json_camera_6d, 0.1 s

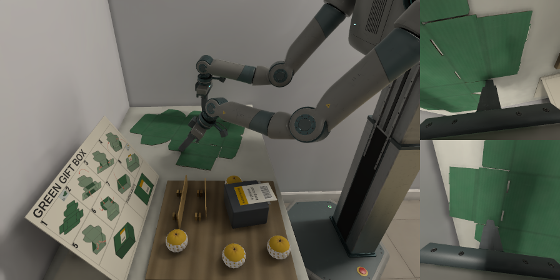R -29 -148 1394, -3 76 65, -25 62 -74, 0. L -116 32 1132, -56 58 59, -26 55 -79, 0. Base. Camera 689, -1 -83 -56
{"right": {"position": [-0.029, -0.148, 1.394], "rotation": [0.967, 0.185, -0.177, -0.254, 0.622, -0.741], "gripper": 0.000}, "left": {"position": [-0.116, 0.032, 1.132], "rotation": [0.789, 0.595, 0.156, -0.261, 0.554, -0.790], "gripper": 0.000}, "base": [0.000, 0.000, 0.000]}

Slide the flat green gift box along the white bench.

{"right": {"position": [-0.044, -0.178, 1.447], "rotation": [0.971, 0.177, -0.163, -0.241, 0.701, -0.671], "gripper": 0.000}, "left": {"position": [-0.133, 0.055, 1.124], "rotation": [0.787, 0.601, 0.135, -0.255, 0.517, -0.817], "gripper": 0.000}, "base": [0.000, 0.000, 0.000]}
